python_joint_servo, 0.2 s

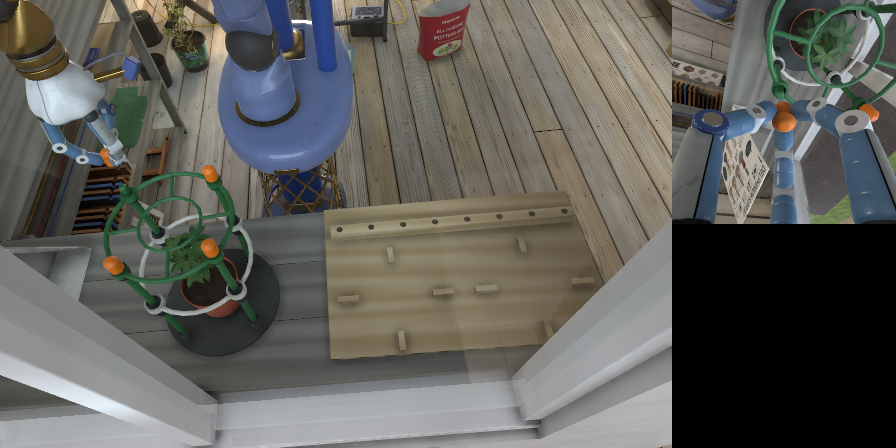R joints 13 10 -14 80 5 88 -18, 452 -171 401, 6 2 -100, 98 -16 6, 15, tips 0 -16 146, 14 7 146, -13 7 145. Torso joints 578. Base. Camera 918 180 887, -54 -3 -84, 5 100 -7
arm.servo_j([0.235, 0.169, -0.239, 1.401, 0.082, 1.527, -0.308])
arm.gripper.move(0.015)
arm.move_thumb(0.000, -0.016, 0.146)
arm.move_index(0.014, 0.007, 0.146)
arm.move_middle(-0.013, 0.007, 0.145)
torso.move(0.578)
base.move(0.000, 0.000, 0.000)

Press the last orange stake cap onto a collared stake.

arm.servo_j([0.251, 0.184, -0.247, 1.459, 0.083, 1.447, -0.333])
arm.gripper.move(0.000)
arm.move_thumb(0.000, -0.003, 0.140)
arm.move_index(-0.002, -0.003, 0.136)
arm.move_middle(0.002, -0.001, 0.137)
